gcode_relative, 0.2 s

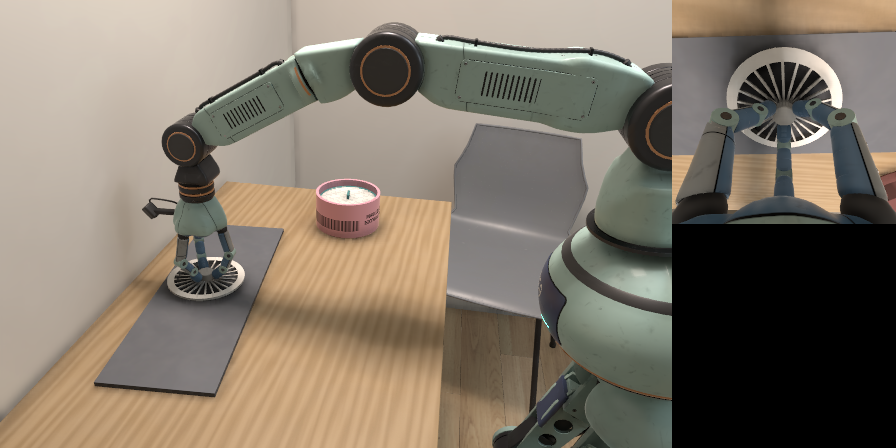R 680 -23 33, 1 0 -100, -46 -89 0, 23, tips 0 -19 146, 17 10 146, -17 10 146. Base. Camera 283 810 598, 16 -87 -46, -98 -19 1

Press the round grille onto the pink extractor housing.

G91 G1 X0.0 Y0.0 Z3.3 A0.0 B0.0 C0.0 S7.5
M100 (thumb) 0.0 -2.1 1.1
M100 (index) 2.5 1.2 1.7
M100 (middle) -2.7 1.6 1.7
